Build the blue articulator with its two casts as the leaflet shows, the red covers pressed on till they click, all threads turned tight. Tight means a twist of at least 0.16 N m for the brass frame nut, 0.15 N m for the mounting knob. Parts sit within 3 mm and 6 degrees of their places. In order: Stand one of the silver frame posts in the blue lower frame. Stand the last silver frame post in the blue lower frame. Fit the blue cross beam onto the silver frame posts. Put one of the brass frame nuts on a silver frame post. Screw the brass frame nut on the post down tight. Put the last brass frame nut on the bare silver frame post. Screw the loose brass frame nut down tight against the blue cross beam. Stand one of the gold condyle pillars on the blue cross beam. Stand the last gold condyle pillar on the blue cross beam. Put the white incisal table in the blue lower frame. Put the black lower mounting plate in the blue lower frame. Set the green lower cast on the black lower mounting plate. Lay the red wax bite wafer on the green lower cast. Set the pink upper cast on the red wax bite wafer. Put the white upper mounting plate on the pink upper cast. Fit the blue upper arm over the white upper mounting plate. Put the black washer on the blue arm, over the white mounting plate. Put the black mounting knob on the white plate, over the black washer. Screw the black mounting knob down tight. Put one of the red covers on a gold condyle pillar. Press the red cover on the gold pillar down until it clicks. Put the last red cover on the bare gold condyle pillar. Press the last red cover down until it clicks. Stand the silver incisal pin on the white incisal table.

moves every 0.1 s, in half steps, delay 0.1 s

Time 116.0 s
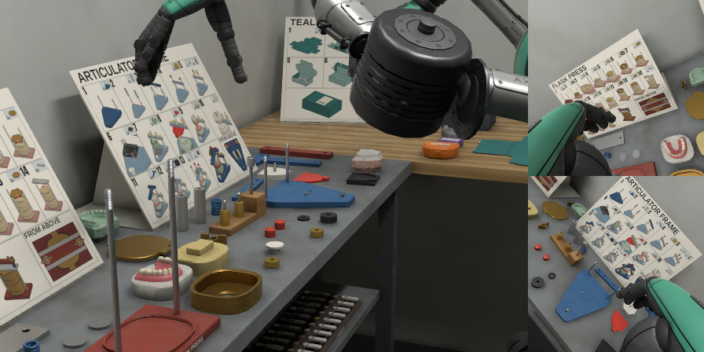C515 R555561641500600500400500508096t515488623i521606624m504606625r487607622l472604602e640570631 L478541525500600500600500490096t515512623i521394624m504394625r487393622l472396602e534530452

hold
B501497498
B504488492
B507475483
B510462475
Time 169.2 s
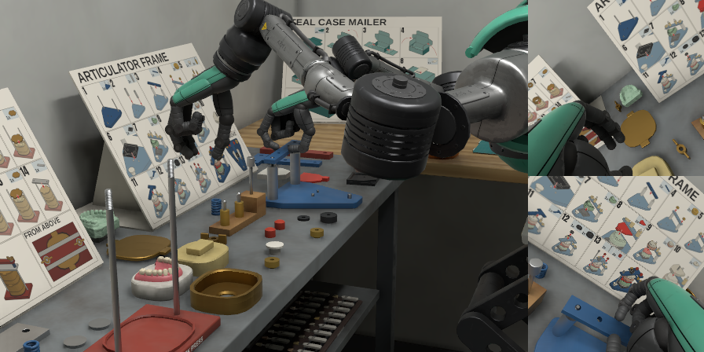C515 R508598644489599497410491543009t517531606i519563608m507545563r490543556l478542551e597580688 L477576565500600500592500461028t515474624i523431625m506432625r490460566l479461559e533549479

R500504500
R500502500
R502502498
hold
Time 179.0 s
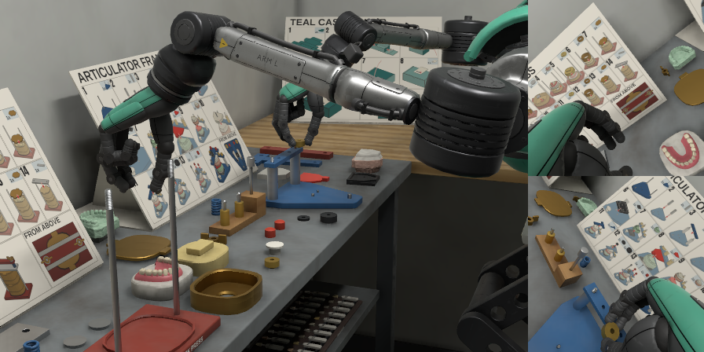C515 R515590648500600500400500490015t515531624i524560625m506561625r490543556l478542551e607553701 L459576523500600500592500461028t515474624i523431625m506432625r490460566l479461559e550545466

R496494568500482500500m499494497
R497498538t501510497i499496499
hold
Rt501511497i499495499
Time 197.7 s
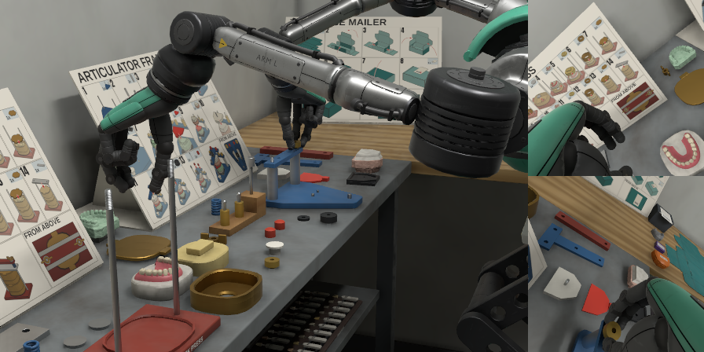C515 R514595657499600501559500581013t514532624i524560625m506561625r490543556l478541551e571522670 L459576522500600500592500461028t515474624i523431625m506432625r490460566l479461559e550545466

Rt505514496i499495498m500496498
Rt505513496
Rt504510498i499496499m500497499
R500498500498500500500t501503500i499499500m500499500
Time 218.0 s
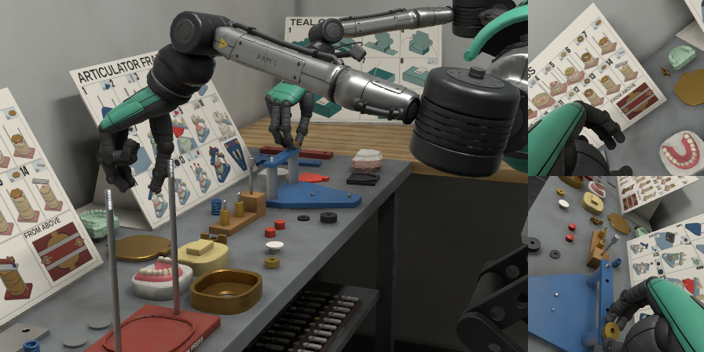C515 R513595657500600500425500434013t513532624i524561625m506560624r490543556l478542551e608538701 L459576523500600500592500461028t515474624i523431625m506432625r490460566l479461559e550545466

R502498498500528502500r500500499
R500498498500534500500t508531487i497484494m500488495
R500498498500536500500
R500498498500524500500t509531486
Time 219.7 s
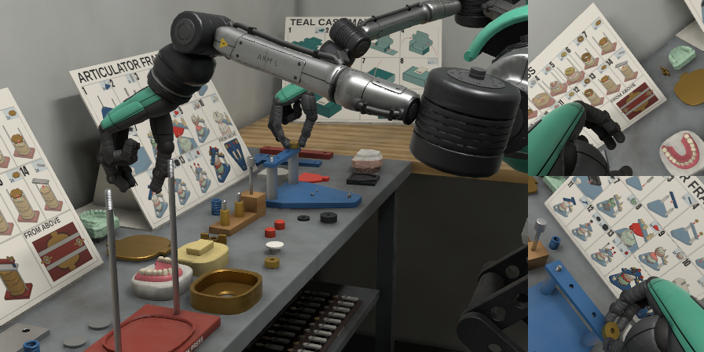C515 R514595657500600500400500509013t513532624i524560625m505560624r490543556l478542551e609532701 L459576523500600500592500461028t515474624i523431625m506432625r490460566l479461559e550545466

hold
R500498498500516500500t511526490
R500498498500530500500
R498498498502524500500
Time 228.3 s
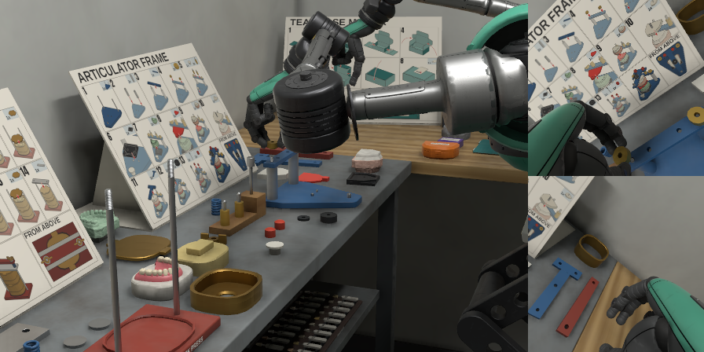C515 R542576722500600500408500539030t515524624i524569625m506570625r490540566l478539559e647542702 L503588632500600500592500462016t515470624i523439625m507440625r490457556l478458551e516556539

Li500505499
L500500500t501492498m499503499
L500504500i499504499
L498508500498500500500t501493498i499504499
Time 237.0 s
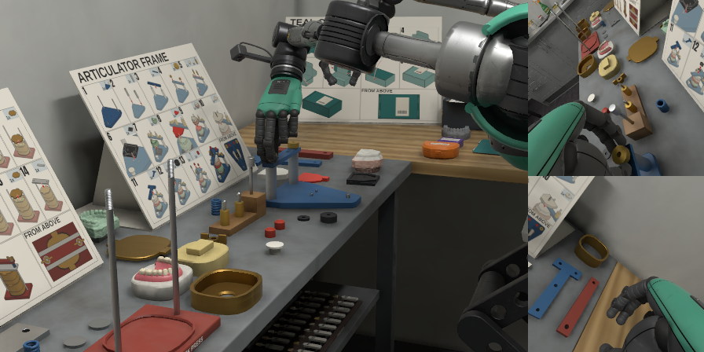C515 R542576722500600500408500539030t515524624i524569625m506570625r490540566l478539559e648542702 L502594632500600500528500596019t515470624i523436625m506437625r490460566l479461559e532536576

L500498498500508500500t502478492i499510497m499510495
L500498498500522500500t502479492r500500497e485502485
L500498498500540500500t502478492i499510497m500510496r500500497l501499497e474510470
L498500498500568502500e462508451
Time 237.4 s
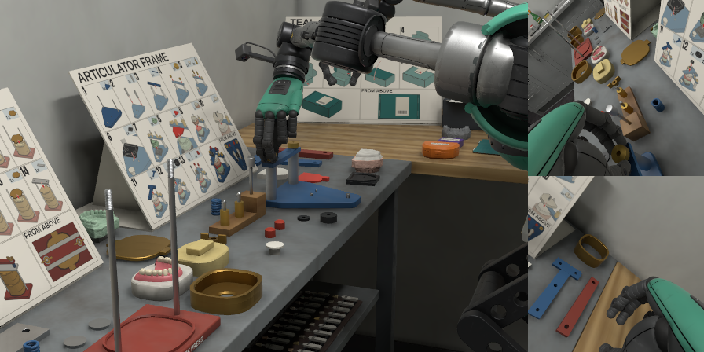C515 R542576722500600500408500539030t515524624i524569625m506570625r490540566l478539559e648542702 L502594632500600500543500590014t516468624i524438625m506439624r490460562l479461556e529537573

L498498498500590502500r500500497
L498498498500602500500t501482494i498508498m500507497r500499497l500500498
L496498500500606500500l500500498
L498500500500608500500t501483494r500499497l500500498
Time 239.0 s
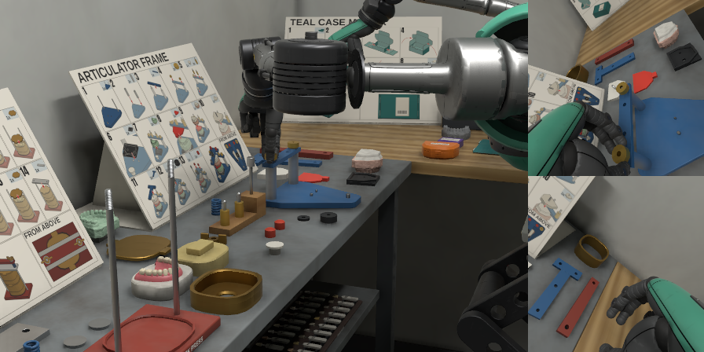C515 R542576722500600500408500539030t515524624i524569625m506570625r490540566l478539559e648542702 L502594632499600499484499401015t514468624i524438625m506439625r490457556l478458551e514545527

L502498500500602500500
L502498500500606500500t501486496i498507498
L504498500500608500500t501487497m499506498e520500614
L504498500500600500500t501488497i499506498m499505498
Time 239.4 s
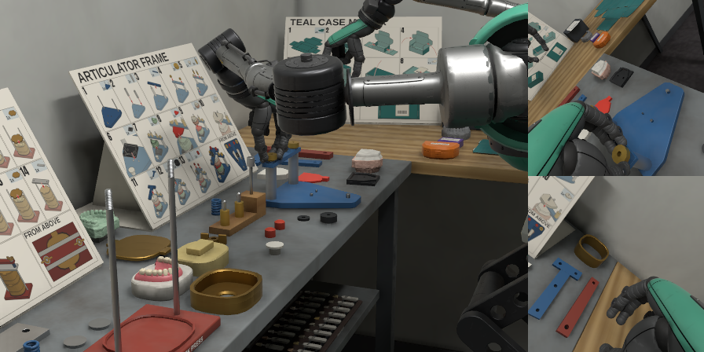C515 R542576722500600500408500539030t515524624i524569625m506570625r490540566l478539559e648542702 L502594632500600500421500439015t514469624i523438625m506440625r490457556l478458551e516550545

L502498500498578500500t501489497m500504498e534480601
L502498498498552500500t501490497i500504499m500502499
L502498498498526502500t501491497
Lt501491498i499503499m500501500
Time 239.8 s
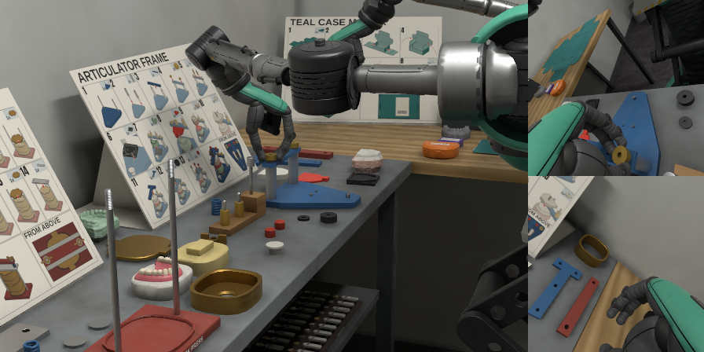C515 R542576722500600500408500539030t515524624i524569625m506570625r490540566l478539559e647542702 L502594632501600501403501475016t515470624i524439625m506440625r490457556l478458551e521548560

hold
Lt500489497
Lt500493498i500502499
L500498498498498502500t500498500i500501500m500501500
Lt500501500i500499500m500499500
L500498498500496502500t500501500i500498500m500498500
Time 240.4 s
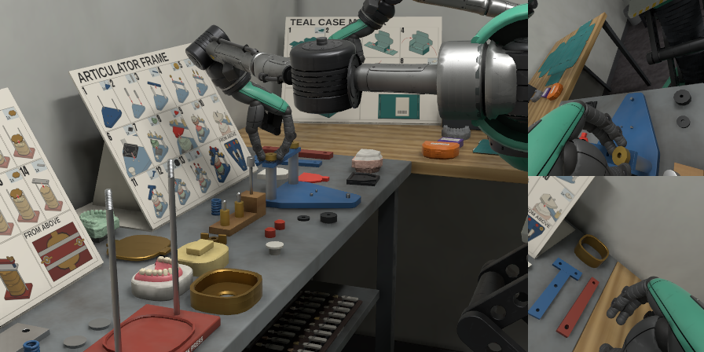C515 R542576722500600500408500539030t515524624i524569625m506570625r490540566l478539559e647542702 L502594632501600500403501475017t514471625i523438625m506440626r490457556l478458551e521548560

L500498500500494502500t500502500i500497500m500497500
L500500498500490502500i500497500m500497499
L498500498500476502500t501504499i500495500m500494499r500501502l500501501
L498500500500440502500m500494500r501504504l501502505e472506423
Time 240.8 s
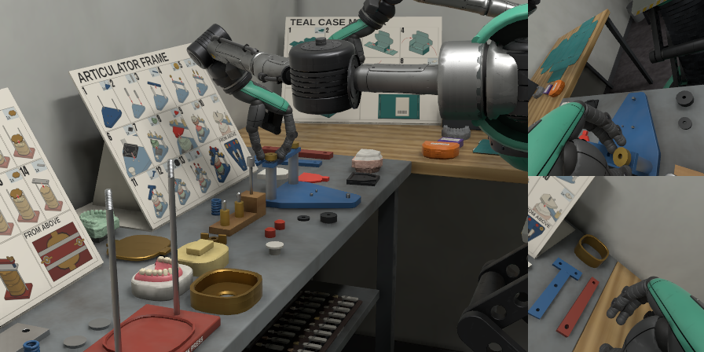C515 R542576722500600500408500539030t515524624i524569625m506570625r490540566l478539559e647542702 L502594632500600500405500470023t514473625i523435625m506436625r490457556l478458551e520548556

L498500500500408500500t501502500r500501505l500501503
L500498496502392500500r500501503l501502506e472498375
L502498496502390500500t500499500r500499504
L502498498502392500500e492470407
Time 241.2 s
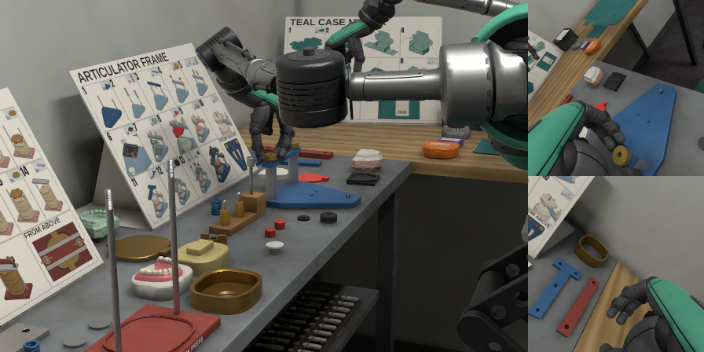C515 R542576722500600500408500539030t515524624i524569625m506570625r490540566l478539559e648542702 L502594632499600499442498419030t515476625i523432625m506431625r490459561l478460556e514548534

L502500502502396498500r500499503l500500502
L502498502504404500500r500500502
L502498500504410500500
L500498498502410500500r500501501
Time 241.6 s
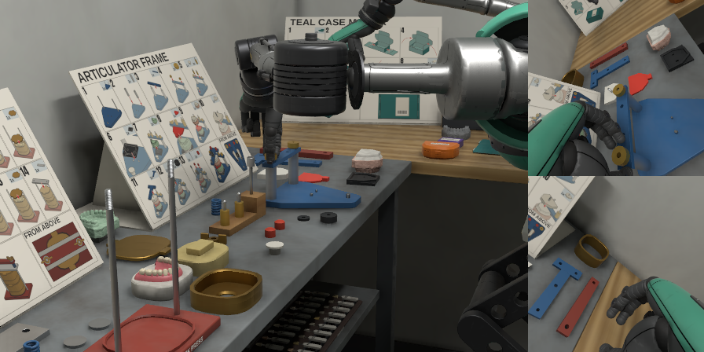C515 R542576722500600500408500539030t515524624i524569625m506570625r490540566l478539559e648542702 L502594632499600499510499400029t515475624i523432625m506431625r490459564l478461559e515539524

L500500500500408500500r500501501
L500500502500406500500
L502500502500400500500
L500498500500392500500r500500501e506484573
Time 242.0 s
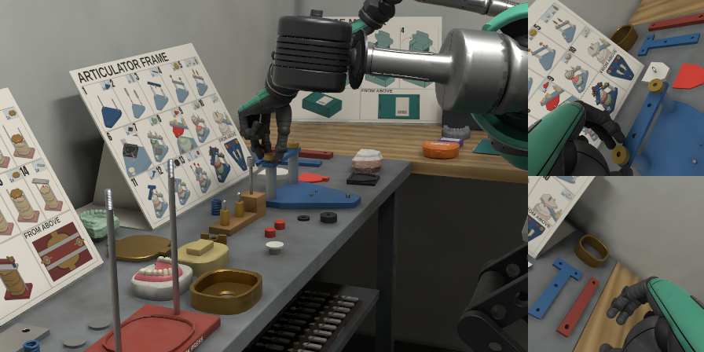C515 R542576722500600500408500539030t515524624i524569625m506570625r490540566l478539559e648542702 L502594632500600500569500428029t515475624i523432625m506431625r490460565l478461559e515535530

L500498500500388502500
L500498500498388502500e518494598
L500500502498388500500
L500500500498388500500e531512605
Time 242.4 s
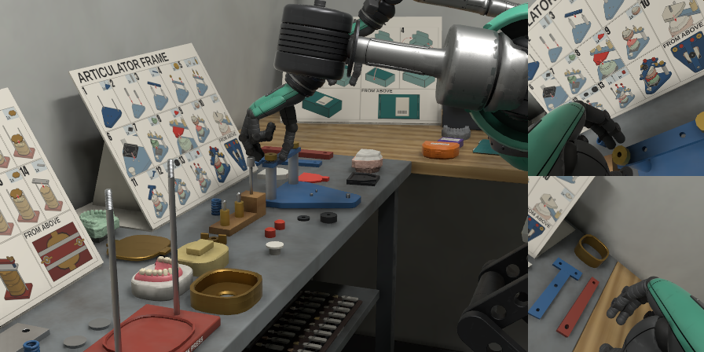C515 R542576722500600500408500539030t515524624i524569625m506570625r490540566l478539559e647542702 L502594632500600501600500498029t515475624i523432625m506431625r490460566l478461559e518534549

L502502500496388498500e538512600
L502498500498388498500
L504500500498388498500e547522588
L504500498496396498500e553506581
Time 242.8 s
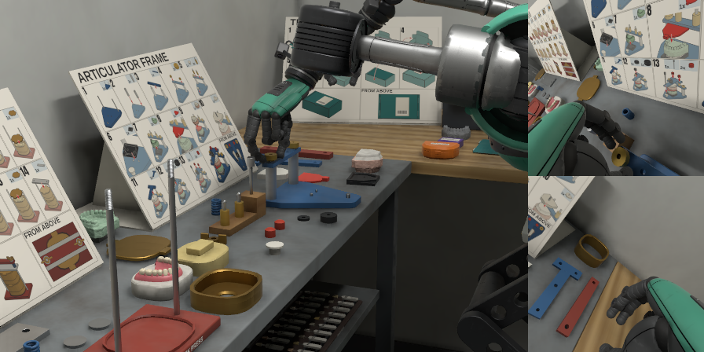C515 R542576722500600500408500539030t515524624i524569625m506570625r490540566l478539559e647542702 L502594632500600501571500570029t515475624i523432625m506431625r490460566l478461559e525537567

L504500498498422500500e545492562
L502498500500450502500e533490539
L500498500500476500500
hold
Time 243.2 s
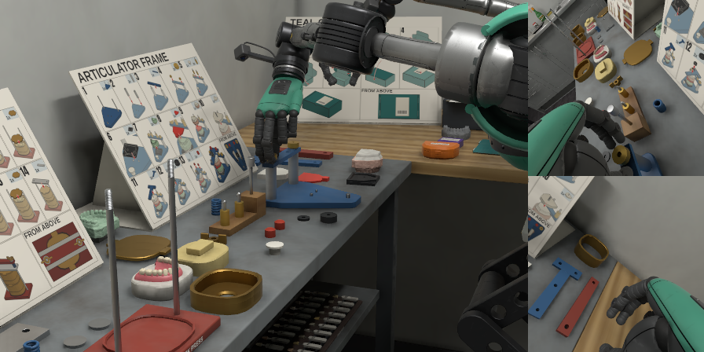C515 R542576722500600500408500539030t515524624i524569625m506570625r490540566l478539559e648542702 L502594632499600500528500596029t515475624i523432625m506431625r490460566l478461559e533536577

hold
hold
Lt500497500i500501500m500503500
Lt500496500i500503500m500505500
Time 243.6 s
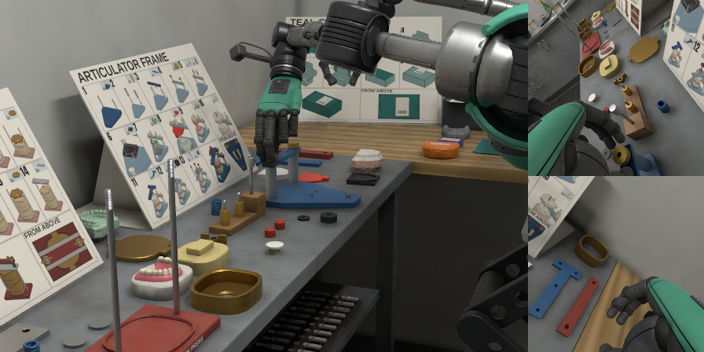C515 R542576722500600500408500539030t515524624i524569625m506570625r490540566l478539559e648542702 L502594632500600500527500596028t515475624i523432625m506431625r490460566l478461559e533536577

L498500498500502500500t500496500
Lt500496500i500503500m500505500
L500498500500504500500t500496500i500503500m500504500
L500498500500510500500t500501500i500503500
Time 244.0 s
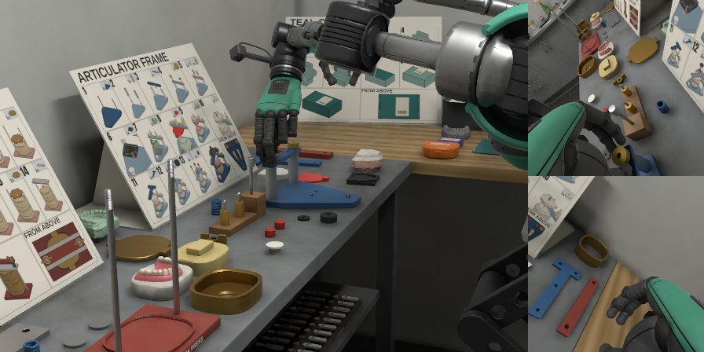C515 R542576722500600500408500539030t515524624i524569625m506570625r490540566l478539559e648542702 L502594632500600500529500596019t515471624i523436625m506437625r490460566l478461559e532536576

L500500498500522500500i500503501m500501500e484504481
L500500498500540500500t500494499i500501500m500503499r500500499e472510470
L500500500500568500500t501482495i499505498m500508497r500500497l501500498e462506451
L500498500502592500500t502473491i499509496m500512495
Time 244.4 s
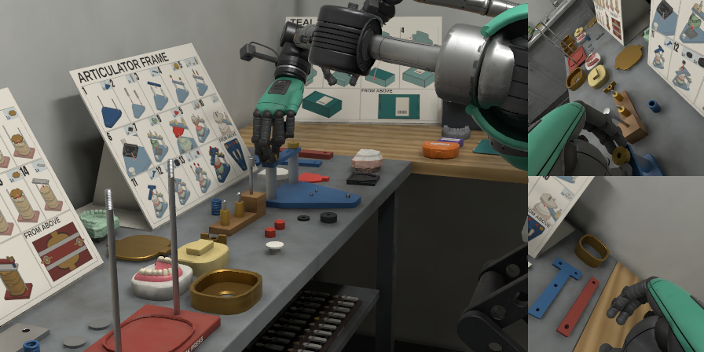C515 R542576722500600500408500539030t515524624i524569625m506570625r490540566l478539559e647542702 L502594632500600499555500583016t516470624i523438625m506439625r490460565l479461559e527537570

L500498498502602500500t501478492m500510495r500500497l501499497e460466426
L498498498500604502500t501480493r500500497
L498498500500606502500t501482494i499508498m499509496r500500497l500500498
L498498500500606500500t500484495i499507498m499508497r500500497l500500498
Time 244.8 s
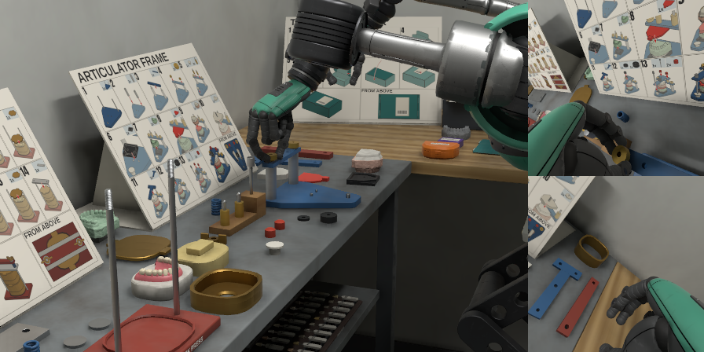C515 R542576722500600500408500539030t515524624i524569625m506570625r490540566l478539559e648542702 L502594632499600500597501523014t516468624i524438625m506440625r490460562l479460556e520531554

L498498500500606500500t500485495i499506498m499507497r500500497l500500498
L498498500500606500500t500486496l500499498
L498498500502608500500t500488496i499505498m500506497r500499497l500499498e486506408
L498498500502606498500t499488497i499505499m501505498l500499498
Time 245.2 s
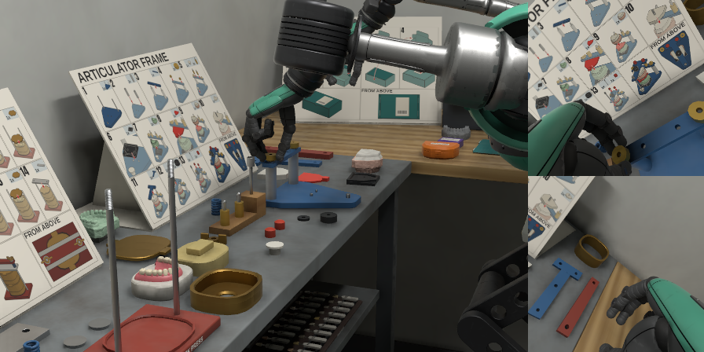C515 R542576722500600500408500539030t515524624i524569625m506570625r490540566l478539559e648542702 L502594632499600499586500449014t516469624i524438625m505440625r490460558l479459553e516532535

L498498500502600498500i499504499l500499498
L500498500500596500500i499505499r499499499
L500498500502592500500t498490497
L500498500502590498500t498491497m500505498r499499499
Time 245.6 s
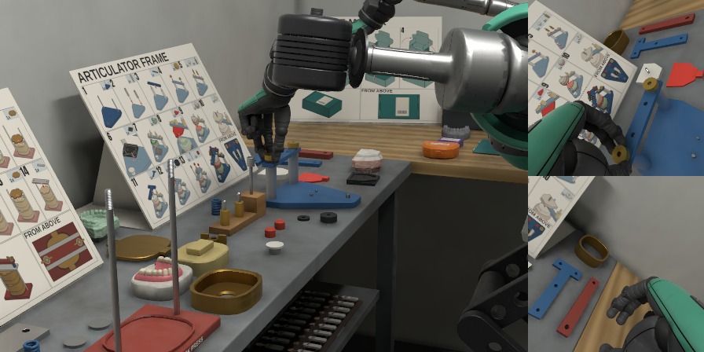C515 R542576722500600500408500539030t515524624i524569625m506570625r490540566l478539559e648542702 L502594632499600499540499409015t516468624i524437625m506439625r490459557l478458551e515535526

L500498502500590498500t499492498i499504499r500498499
L500498502500594500500t499493498m500504498e497558530
L500498500500598500500i499503499m500505498
L500500500500602500500
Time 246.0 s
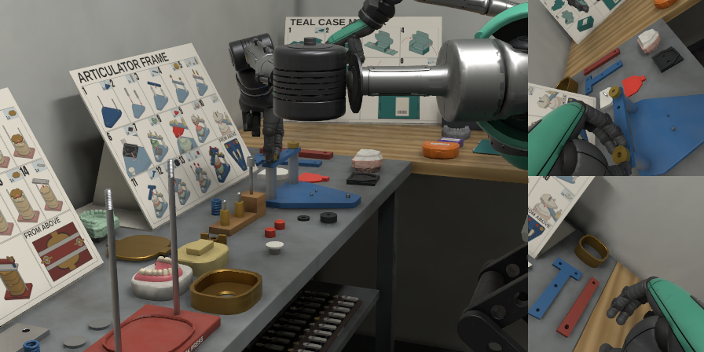C515 R542576722500600500408500539030t515524624i524569625m506570625r490540566l478539559e648542702 L502594632499600499468499405016t516469624i523437625m507439625r490457556l478458551e514547530

L500500500500604500500
L500498500500606500500
L502498500500602500500e528486619
L502498500500580500500
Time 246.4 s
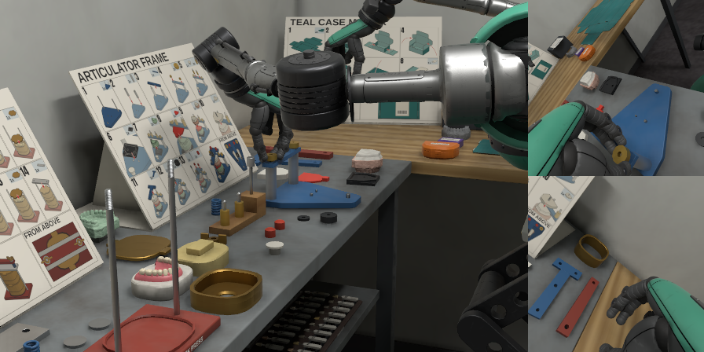C515 R542576722500600500408500539030t515524624i524569625m506570625r490540566l478539559e648542702 L502594632500600500412500452016t516469624i523437625m507440625r490457556l478458551e518549551

L500498500500554500500t499491497i500504499
L500498498498528502500
hold
Lt500490497
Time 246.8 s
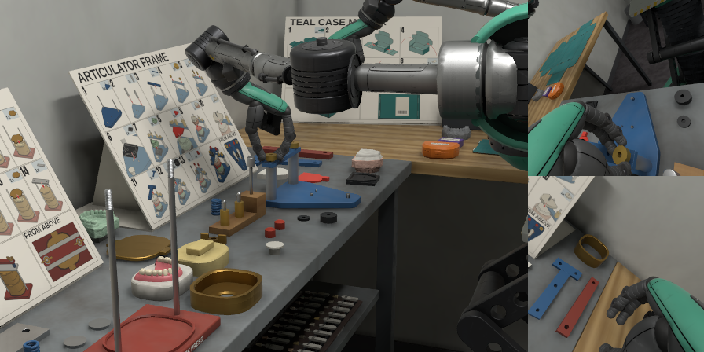C515 R542576722500600500408500539030t515524624i524569625m506570625r490540566l478539559e647542702 L502594632500600500403500476015t515469624i524438625m507440625r490457556l478458551e522548561

hold
Lt500492498i499503499m499504498
Lt500498500i500501500m500501500
L500496498500498500500t500501500i500499500m500499500
L500496498500496500500t500502500i500499500
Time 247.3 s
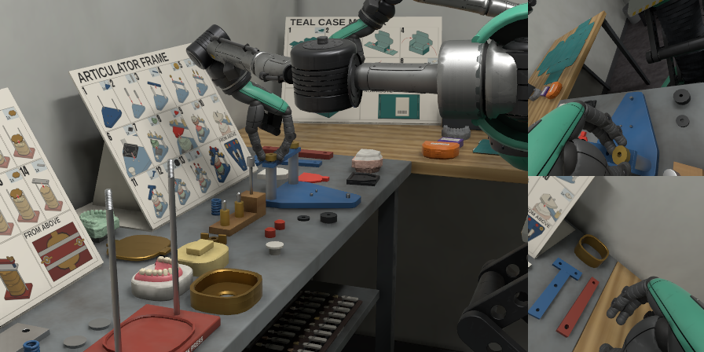C515 R542576722500600500408500539030t515524624i524569625m506570625r490540566l478539559e648542702 L502594632500600500403500475017t515470624i524437625m506439626r490457556l478458551e521547561

L500498498500496500500t500502500i500498500m500498500
L500498498500492500500t500502500i500497500m500498500
L500500500500480500500t500504500i500495500m500493500r500501502l500501501
L500500500500444502500r500503503l501502503e470502425
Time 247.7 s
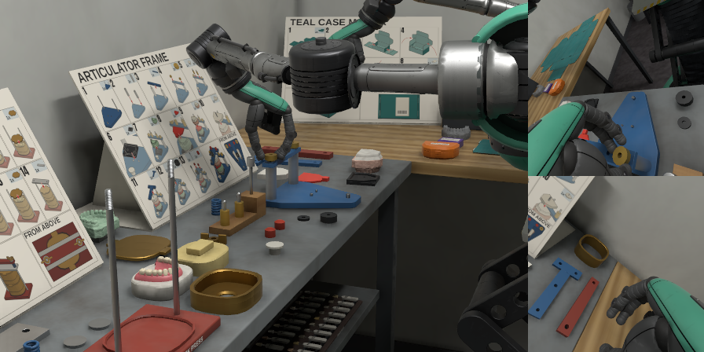C515 R542576722500600500408500539030t515524624i524569625m506570625r490540566l478539559e647542702 L502594632500600500405500468023t515473624i524434625m506435626r490457556l478459551e520548558

L500500498500410502500r500502507l501502505
L498498496502392500500r500500505
L500498498504390498500r500500503e481486386
L502498500504394500500r500500502l500500502
